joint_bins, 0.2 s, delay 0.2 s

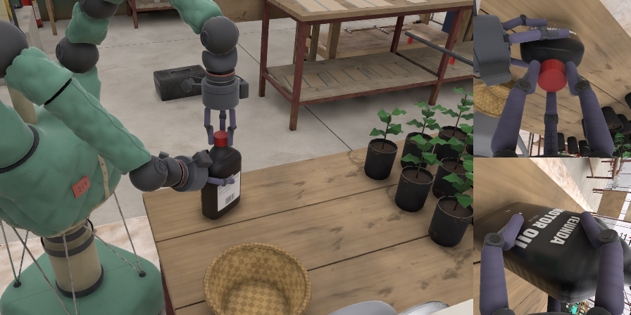R joints 0 26 39 82 70 41 -77, 570 41 858, 21 84 -50, -38 54 75, 78. L joints -19 32 14 74 -21 68 48, 582 41 971, 1 0 -100, -33 95 0, 37. Torso joints 127. Camera 968 -720 1494, -34 75 -56, 91 42 2

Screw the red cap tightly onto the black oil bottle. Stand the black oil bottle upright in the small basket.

128 128 128 128 128 128 128 185 128 128 127 130 128 126 68 69 128
